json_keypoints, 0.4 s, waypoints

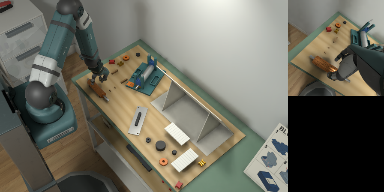R 384 260 84, -38 15 -91, 92 9 -37, 29, tips 15 16 124, 15 78 126, 6 43 74. Base. Camera -35 -896 1467, 32 53 -78, 84 -55 -2
{"arm": {"points": [430.3, 242.1, 193.0, 361.7, 258.1, 92.7, 407.1, 262.3, 74.4], "thumb": [15.0, 16.3, 124.3], "index": [15.1, 77.5, 125.6], "middle": [6.5, 43.4, 74.5]}, "base": [0.0, 0.0, 0.000]}

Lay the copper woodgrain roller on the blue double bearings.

{"arm": {"points": [421.8, 248.5, 144.3, 352.7, 263.4, 44.3, 398.1, 268.3, 25.8], "thumb": [15.2, 15.9, 124.3], "index": [15.1, 76.9, 124.8], "middle": [6.1, 43.5, 74.4]}}
